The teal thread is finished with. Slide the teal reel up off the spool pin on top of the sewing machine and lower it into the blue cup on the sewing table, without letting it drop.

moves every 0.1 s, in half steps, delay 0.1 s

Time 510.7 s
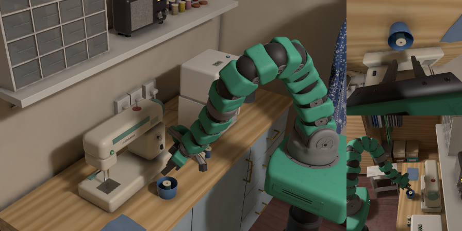C531 R496731548447582524459500409037e543624506

R500452500500500500540
R500462500500500500540
R502478501500500500540
R500492500500500500512
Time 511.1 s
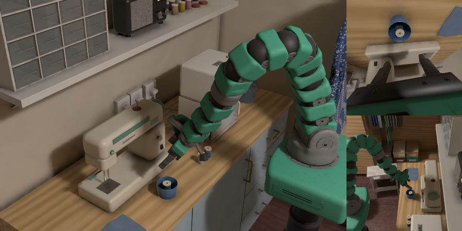C531 R496723548447582523459500409085e547616509

hold
hold
hold
hold
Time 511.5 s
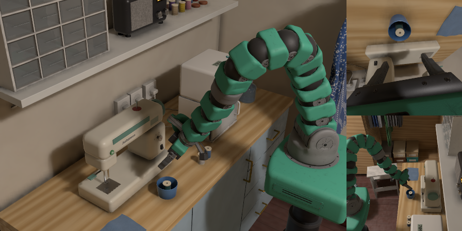C531 R496724548447582524459500409088e547616509

hold
hold
hold
hold
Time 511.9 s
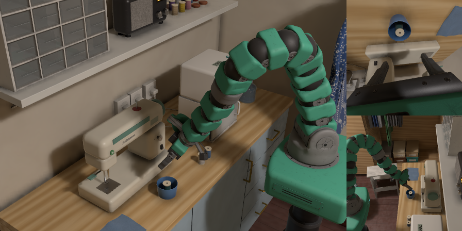C531 R496724548447582524459500409088e547616509

done
